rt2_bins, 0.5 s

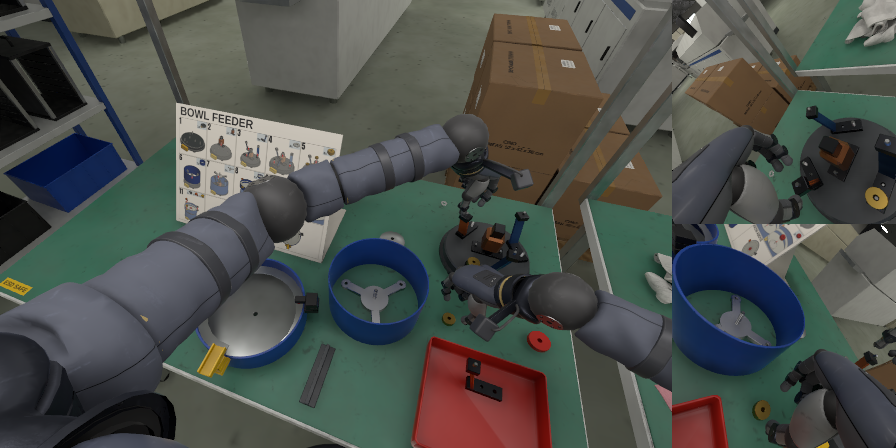R 473 -97 880, 1 0 -100, 71 70 0, 23, tips 15 21 124, 15 74 126, 6 44 74, -10 40 66, -21 40 59. L 670 -82 976, 1 0 -100, -84 54 0, 36, tips 15 -21 124, 24 -72 125, 7 -72 125, -10 -40 66, -22 -39 59. Base. Head 20 48. Camera 124 27 1439, 63 23 -74, 34 -94 0

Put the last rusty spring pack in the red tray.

0 128 128 128 128 128 128 194 128 128 128 128 128 128 128 128 128 128 128 128 128 128 128 127 128 106 128 128 128 158 128 130 128 128 126 128 127 127 128 128 128 129 128 128 128 128 128 128 128 128
